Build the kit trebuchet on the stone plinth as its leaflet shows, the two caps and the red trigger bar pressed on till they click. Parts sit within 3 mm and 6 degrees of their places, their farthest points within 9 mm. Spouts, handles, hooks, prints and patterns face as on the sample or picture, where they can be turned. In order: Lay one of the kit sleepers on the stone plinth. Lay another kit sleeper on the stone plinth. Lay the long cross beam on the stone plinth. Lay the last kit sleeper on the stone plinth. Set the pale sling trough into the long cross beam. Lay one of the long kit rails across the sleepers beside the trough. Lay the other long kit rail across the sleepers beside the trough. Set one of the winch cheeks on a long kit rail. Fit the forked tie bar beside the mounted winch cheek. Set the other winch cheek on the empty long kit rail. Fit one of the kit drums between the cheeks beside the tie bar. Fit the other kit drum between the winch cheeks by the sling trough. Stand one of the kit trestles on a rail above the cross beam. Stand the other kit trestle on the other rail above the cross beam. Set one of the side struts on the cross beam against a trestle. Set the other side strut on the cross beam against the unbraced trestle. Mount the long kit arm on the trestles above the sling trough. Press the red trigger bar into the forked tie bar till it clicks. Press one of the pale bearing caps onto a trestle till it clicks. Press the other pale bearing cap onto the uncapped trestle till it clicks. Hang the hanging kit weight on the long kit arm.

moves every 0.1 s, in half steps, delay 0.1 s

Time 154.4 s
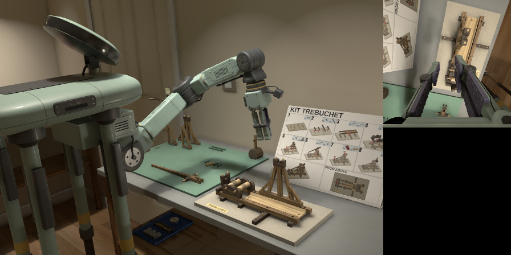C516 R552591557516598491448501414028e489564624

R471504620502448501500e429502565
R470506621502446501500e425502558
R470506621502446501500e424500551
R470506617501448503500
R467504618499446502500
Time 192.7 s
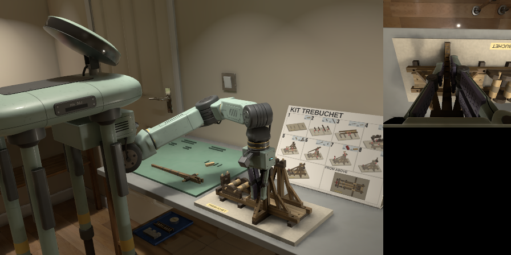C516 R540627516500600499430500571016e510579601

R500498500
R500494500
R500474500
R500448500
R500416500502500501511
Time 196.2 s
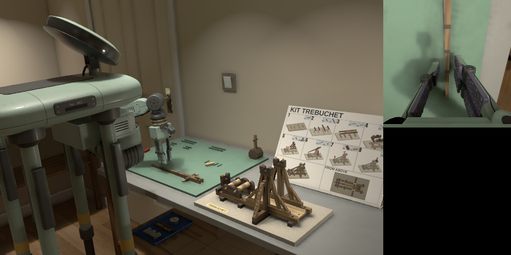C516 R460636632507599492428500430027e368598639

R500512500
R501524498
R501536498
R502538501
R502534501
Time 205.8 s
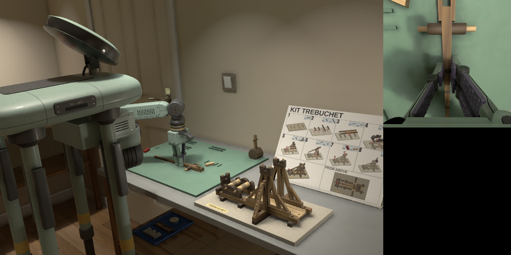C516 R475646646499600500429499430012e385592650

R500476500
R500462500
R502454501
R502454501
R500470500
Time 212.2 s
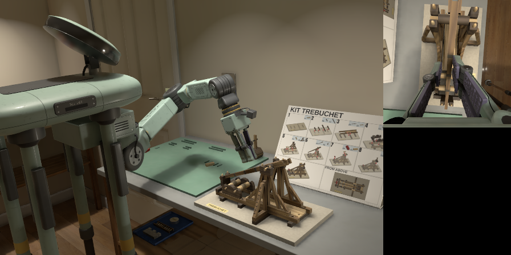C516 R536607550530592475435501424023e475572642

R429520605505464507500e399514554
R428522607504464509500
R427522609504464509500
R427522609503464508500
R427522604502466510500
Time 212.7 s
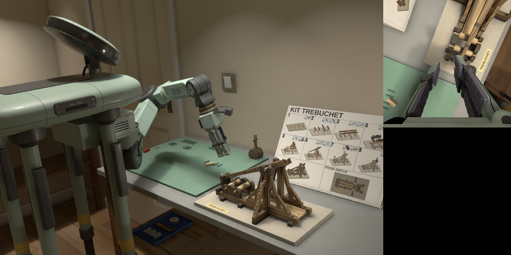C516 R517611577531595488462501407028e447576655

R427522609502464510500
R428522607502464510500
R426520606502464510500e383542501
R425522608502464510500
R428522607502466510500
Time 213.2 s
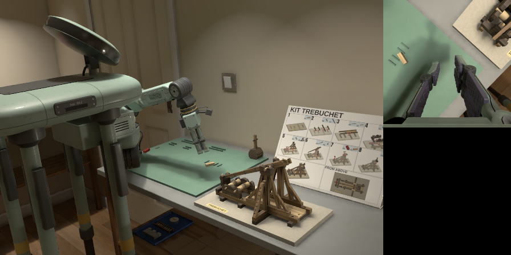C516 R498616605526597498493500400028e414586659

R428522607502464510500e380510463
R429520603500464509500e382500454
R427520604500466509500e398498448
R429520605498466508500e406490443
R425520608498464508500e420494446
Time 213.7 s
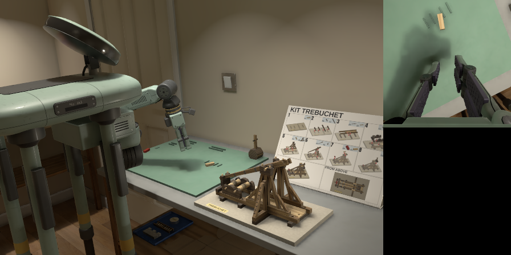C516 R479622632518598504525500403028e384591649

R427520604498464508500e443504458
R429522605498464508500e453498460
R429522605498464508500e461474458
R429518603496466507500e472478468
R428518607496466507500
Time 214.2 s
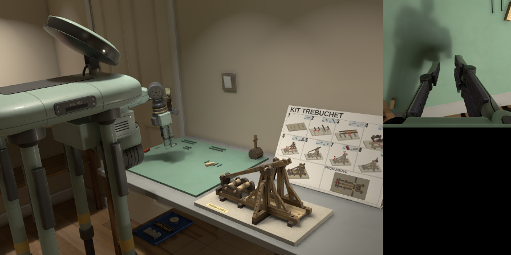C516 R457628663509599505557500418028e366588635

R428520607496466507500
R428522607496464507500
R430520601497464505500
R435520597497468505500
R441516589497472505500
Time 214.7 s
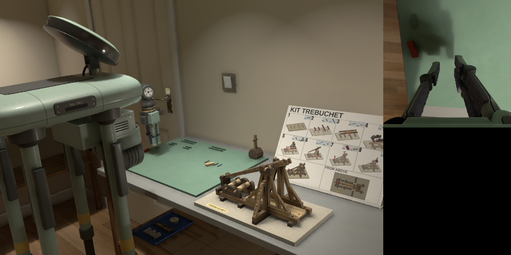C516 R438633690502600502580499440028e366589635

R457514568498478504500
R472508546499484502500
R488504523
hold
hold
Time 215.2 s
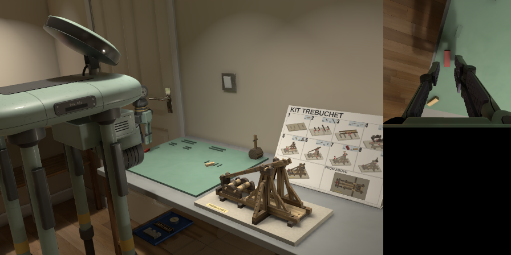C516 R429636702501600499588499453028e368589637

R502500501
R502504501
R503514499
R503526499
R500536500502500501500
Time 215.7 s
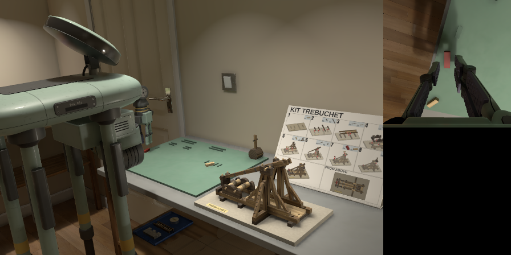C516 R429637702500600500588500452028e368591637

R500540500
R500534500
R500522500
R500510500
hold
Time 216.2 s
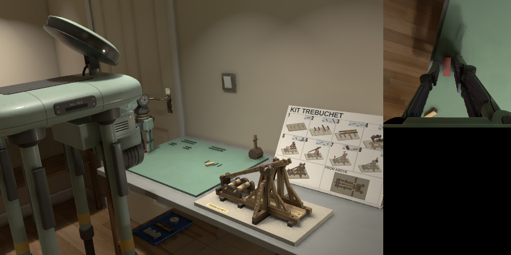C516 R429646702500600501588500452028e367594637

R500500500500500500472
hold
hold
hold
hold
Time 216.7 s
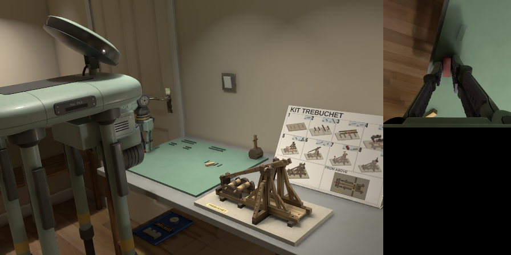C516 R429646702500600501588500452014e367594637

hold
hold
R500496500
R500490500
R500476500
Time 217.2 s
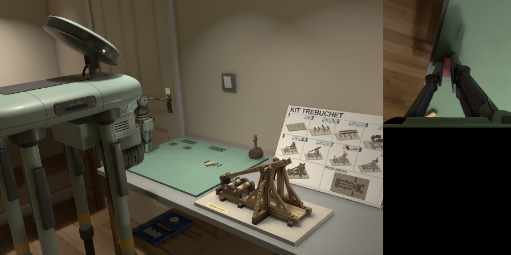C516 R429645702500600501588500452013e367594637

R500460500
R500454500
R500456500
R500470500
hold
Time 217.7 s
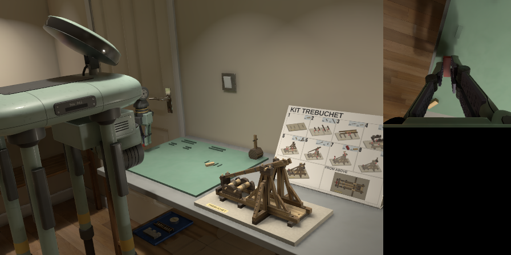C516 R429635702500600501588500453013e368588637

hold
hold
R517496475500502500500
R534492446500504500500
R552488419499506502500e491496491
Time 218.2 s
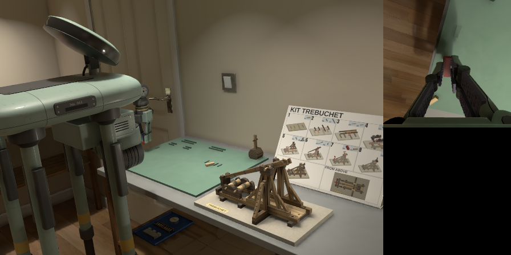C516 R431634701500600501588500452013e368588637

R563488402497506501500
R569488391498506499500
R571486388498506499500
R571484388498506499500
R572486389498508499500
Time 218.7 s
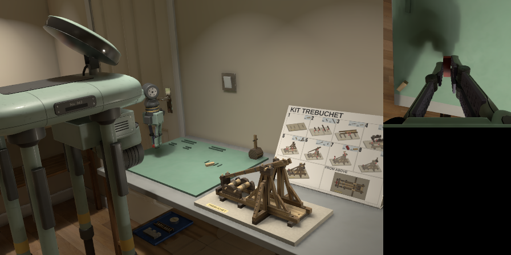C516 R447631675499600501585501447013e367585635

R572486389496508498500
R572486389496506498500
R571486390498506499500
R571486390498508499500
R571484386498508499500
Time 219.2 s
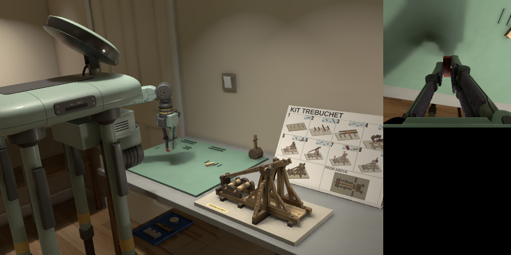C516 R468627643499600501581501441013e380574641

R570484390498506499500e589486545
R572486389498506499500e604494551
R574488390496506498500e622500551
R573486387498508499500e636494542
R573484387498508499500e648496531
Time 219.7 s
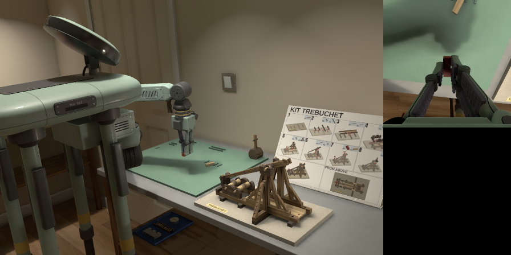C516 R486623614499600501577501437013e409570653

R573484387498508499500e659500518
R572484389498506499500e660500503
R572486389498506499500e662502486
R571488390498506499500e658508473
R569496396498506499500e645512462
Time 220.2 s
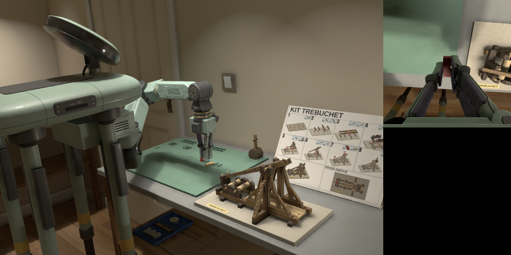C516 R503620588499600501573501432013e443569653

R562506406498506499500e619502455
R546516427e583500461
R533518449499504497500e558510474
R517514475e532518489
hold
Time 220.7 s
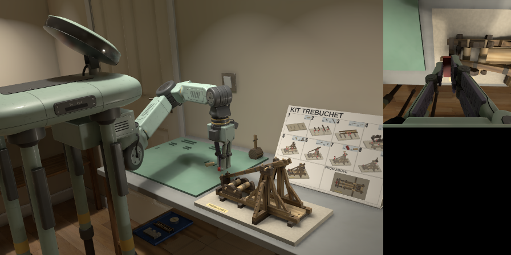C516 R517622566499600501570501428013e473571643

R502500501
hold
hold
hold
hold
R502504501
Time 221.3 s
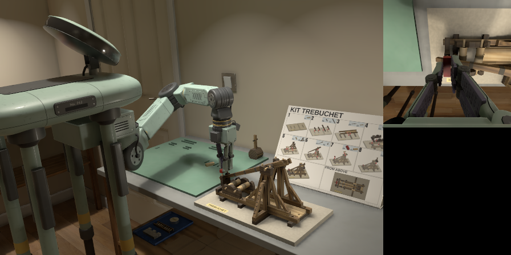C516 R518622566500600500570500428013e473572643

R502508501498500499500
R500510500
R500510500
R500512500
R500512500
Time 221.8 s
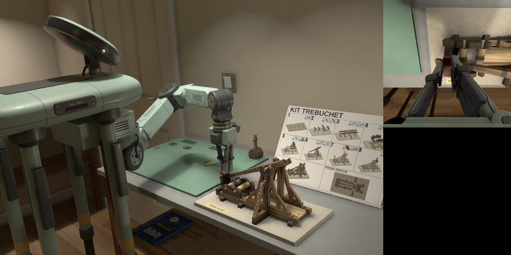C516 R518625566500600500570499428013e473573644

R500512500
hold
R500500500
hold
hold
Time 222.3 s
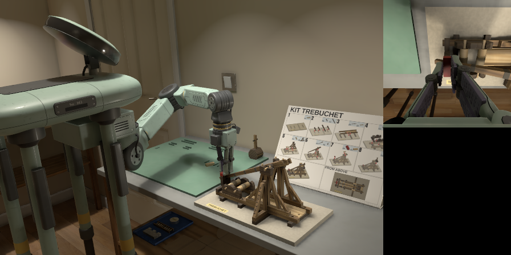C516 R518625566500600500570500428013e473573644

R500500500
hold
hold
R500500500500500500510
R500500500500500500506
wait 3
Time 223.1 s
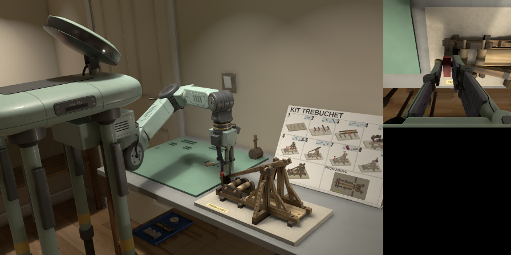C516 R518625566500600500570500428020e473573644

R500496500
R500492500
R497480514
R493466535503504499503
R490468569503510499500
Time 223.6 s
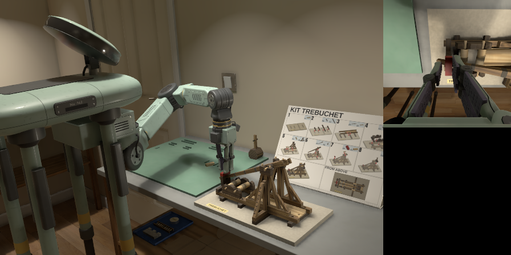C516 R518622568500600500569500428020e472573644

R485486600504514497500
R482508619502516496500
R481524625502518496500e399542549
R481534625505518496500e391530539
R480538622505518496500e393530529
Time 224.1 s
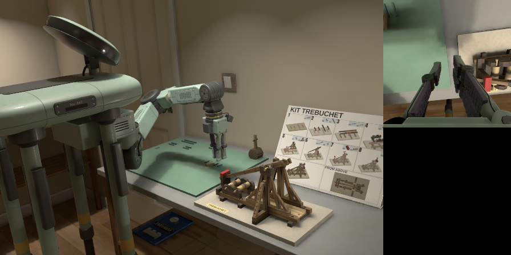C516 R513623599504600502558499418023e445581657

R481538621505518496500e395518516
R481538625505518496500e398524511
R482534619505516496500
R482534610504516497500
R486528589504512497500
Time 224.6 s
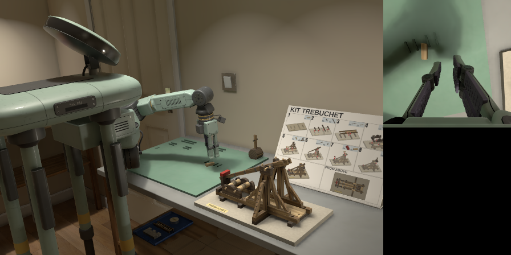C516 R508633630508600503544499410023e420590661

R491520567504508497500
R496510538503506499500
hold
R499502502
hold
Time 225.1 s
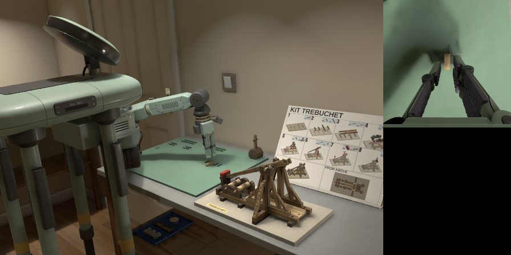C516 R506636640509600504540500408023e415594661

R500500500
R501506498
R499518497501498498500
R498530499
R498538499
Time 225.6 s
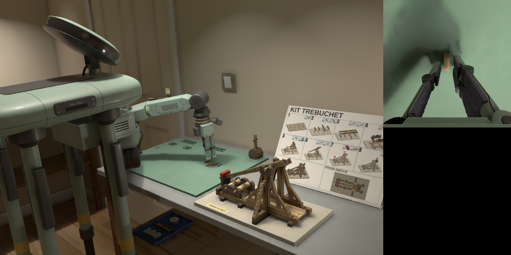C516 R506638640510599505540500409023e415595661

R500538500
R500530500
R500518500
hold
hold
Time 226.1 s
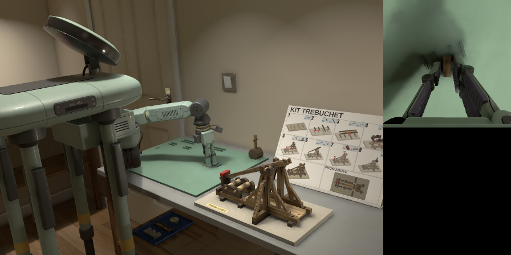C516 R506646639510599505541500409023e414598661

R500500500500498500477
hold
hold
hold
hold
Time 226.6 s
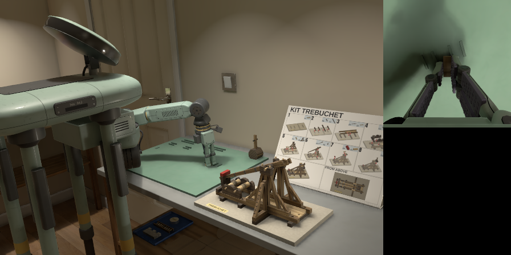C516 R506646639510599505541500409014e414598661

hold
R500498500
R500494500
R500484500
R500470500
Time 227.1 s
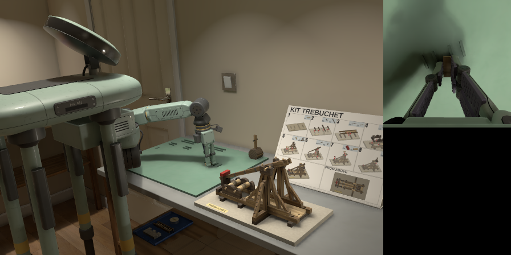C516 R506644639510599505541500409013e414598661

R500456500
R500456500
R500460500
R500476500
hold
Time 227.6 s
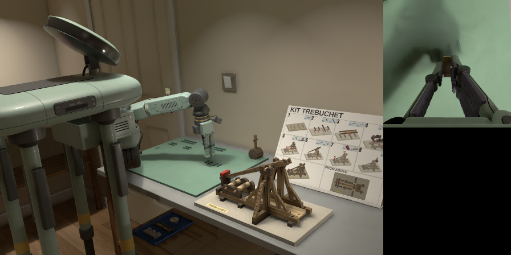C516 R506634640510599505541500409013e414593660

hold
R503500495500502500500
R514490473500510500500e523498503
R527478447500518500500e545492505
R541466420500526500500
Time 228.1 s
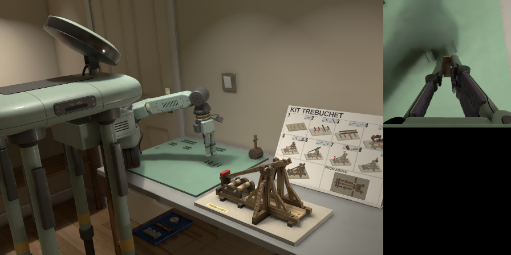C516 R508633636510599504537500407013e416592661

R552456398500534500500
R556452389499538502500
R556454389497538501500
R558454390498536499500
R557454388498538499500
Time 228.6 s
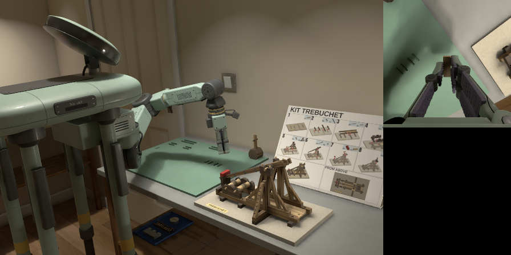C516 R523620606510599501503500400013e446581657

R556454389498538499500e609472457
R556454389498538499500e607474449
R557454392499536497500e602472440
R557452388501538498500e599470429
R556454389498536499500e593474424
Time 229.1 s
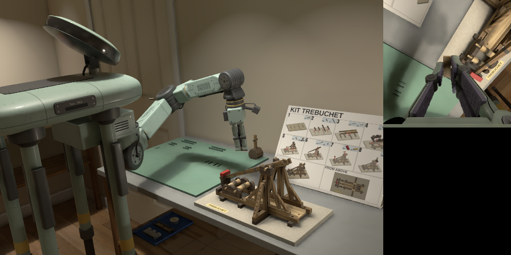C516 R537609580510599497472500404013e469575646

R556454389498536499500e587476417
R557454388498538499500e583476408
R555460391501538498500e576484404
R556474394499536497500
R551494405499532497500
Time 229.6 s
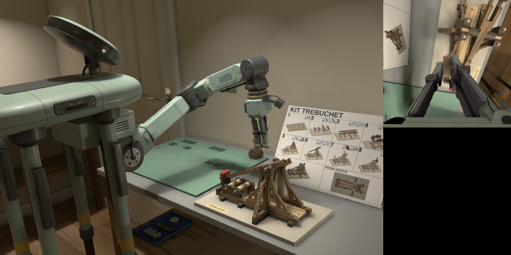C516 R553597547507600494439500421013e496568618

R541510424499526497500
R527520451501516498500
R514516476498508499500
hold
hold
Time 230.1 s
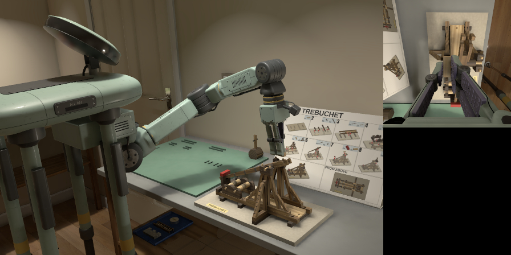C516 R560599535507599492428499430013e503570607

hold
hold
R499504502
R499506502503500499500
R499510502
R500510500
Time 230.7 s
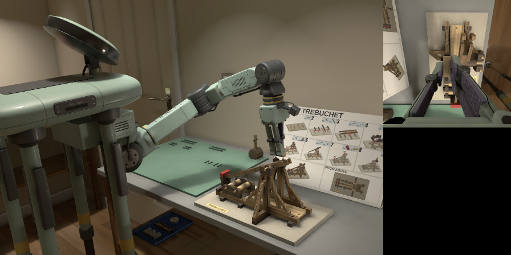C516 R559600536507599493428500430013e503570608

R500510500
R500510500
R500510500
R500512500
R500510500
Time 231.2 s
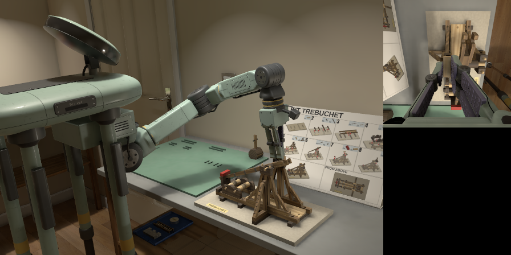C516 R559603536508599493428501430013e503571608

R500514500
R501518503
R501522503
R501526503
R501528503
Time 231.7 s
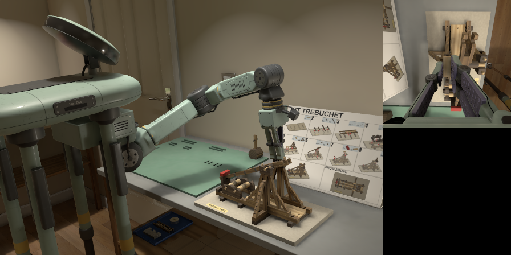C516 R559603535509599492428501430013e503571609

R501524503
R501516503
R500508500
R500504500
R500498500
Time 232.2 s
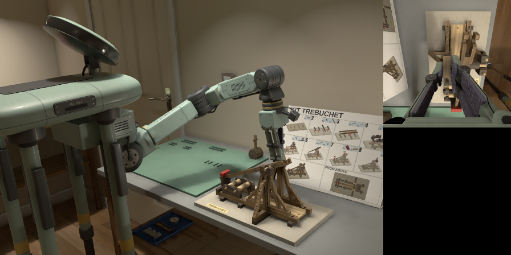C516 R559604536508599492428501430013e503572609

R499494502
hold
R500494500
R500496500
hold
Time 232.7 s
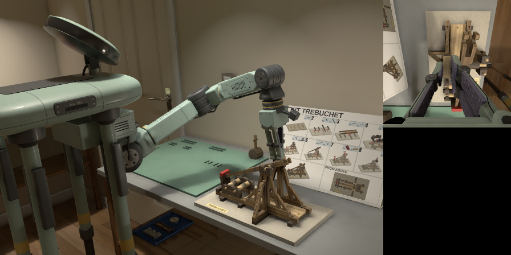C516 R559603536508599493428500430013e503571609

R499498502500500500510
R500498500500500500506
R500498500
hold
hold
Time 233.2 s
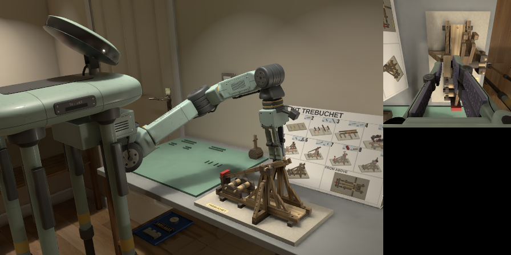C516 R559603536508599493428500430020e503571609

R500496500
R499490502
R489478512500490500500
R477466531500478500508
R459468553500462500500
R442486574500448500500
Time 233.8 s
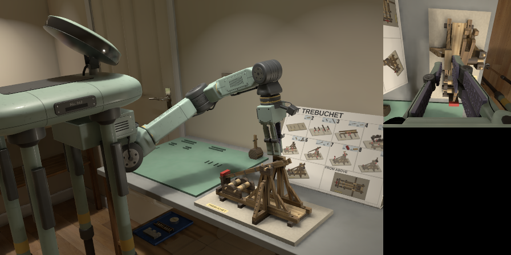C516 R557599539508599493434500425019e501568611

R436504582499442502500
R434516585501438503500
R433520583501440503500e427494573
R431522582501440503500e422496570
R431522579499440502500e418496564
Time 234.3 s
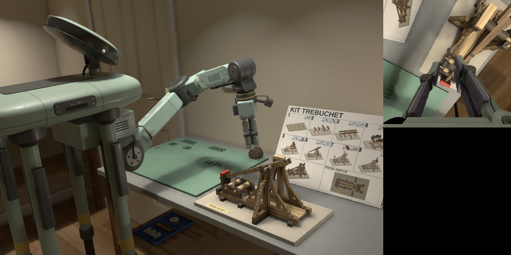C516 R539600561511599499485500401027e479564634

R430522581499438502500e425518563
R430522581499438502500e427528559
R430522581501440503500e417516552
R426520579501440503500e404504543
R425522576502438501500e396502537
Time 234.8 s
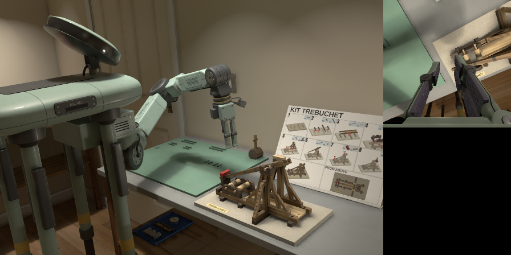C516 R522605580510599503534500406027e461567647

R424522578500438500500e392506531
R425522576499440502500
R425522576499438502500
R424520574501440503500
R425520572501440503500
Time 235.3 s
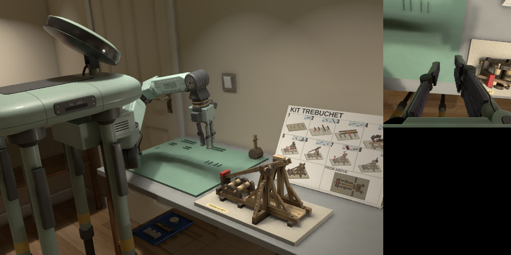C516 R500611603507599508583499444027e425569654

R423522571499440502500
R421522572500440500500e379508477
R418522573502438501500e377508469
R419520571502438501500
R420520569499440502500
